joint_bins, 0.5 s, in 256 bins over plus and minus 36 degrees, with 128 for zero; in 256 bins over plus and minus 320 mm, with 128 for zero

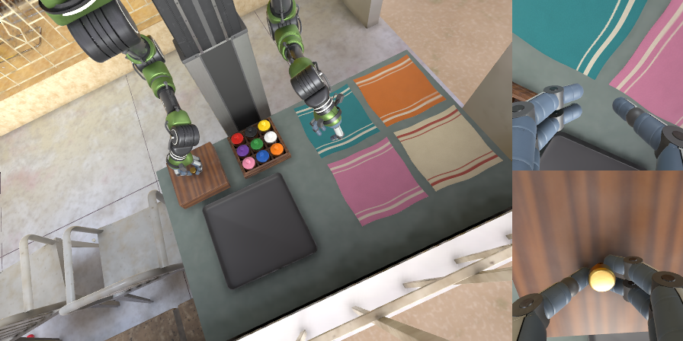R joints -1 -45 130 -40 -87 -86, 178 -289 80, 0 0 -100, 0 100 0, 11, tips 0 -13 144, 12 15 146, -12 14 146. L joints -12 -29 137 -23 -75 -144, 330 211 161, 0 0 -100, 91 41 0, 30, tips 0 24 145, 12 -23 147, -12 -23 147. Torso joints 720. Base. Camera 771 -46 1081, -43 -2 -90, 40 90 -20

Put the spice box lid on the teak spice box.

135 129 151 128 113 107 0 128 128 128 128 128 128 128 128 128 128 128 128 128 128 128 62 128 128 128 128 128 128 128 128 128 128 128 128 128
